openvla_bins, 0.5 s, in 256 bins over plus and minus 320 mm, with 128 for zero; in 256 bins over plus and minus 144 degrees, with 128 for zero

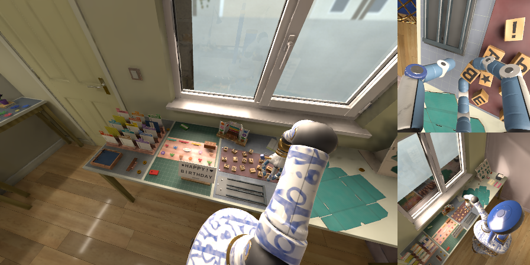R 398 249 750, -22 90 38, 49 -24 84, 33, tips 0 -24 147, 21 12 146, -22 12 147. Base. Head 13 45. Camera 1535, 0 -70 -71

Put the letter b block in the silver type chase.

104 152 105 128 163 164 31 128 128 128 127 128 128 128 128 128 128 128 128 128 128
